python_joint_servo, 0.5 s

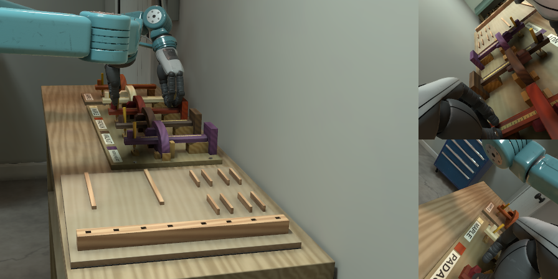R joints 94 -6 -92 72 96 -45 -16, 446 207 79, 2 10 -99, 0 99 10, 10, tips 16 29 124, 15 65 125, 7 43 73. L joints 74 36 -53 70 92 -78 -51, 590 206 66, 0 0 -100, -26 97 0, 5, tips 16 -37 124, 21 -57 126, 4 -57 125. Torso joints 271. Base. Camera 232 -1303 424, 29 92 -28, 96 -29 4
right.servo_j([1.639, -0.097, -1.612, 1.264, 1.670, -0.782, -0.288])
right.gripper.move(0.010)
right.move_thumb(0.016, 0.029, 0.124)
right.move_index(0.015, 0.065, 0.125)
right.move_middle(0.007, 0.043, 0.073)
left.servo_j([1.296, 0.636, -0.933, 1.220, 1.610, -1.358, -0.887])
left.gripper.move(0.005)
left.move_thumb(0.016, -0.037, 0.124)
left.move_index(0.021, -0.057, 0.126)
left.move_middle(0.004, -0.057, 0.125)
torso.move(0.271)
base.move(0.000, 0.000, 0.000)

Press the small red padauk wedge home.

right.servo_j([1.657, -0.196, -1.598, 1.137, 1.711, -0.868, -0.308])
right.move_thumb(0.016, 0.030, 0.124)
left.servo_j([1.282, 0.634, -0.934, 1.216, 1.606, -1.347, -0.898])
left.move_thumb(0.016, -0.036, 0.125)
left.move_index(0.022, -0.057, 0.125)
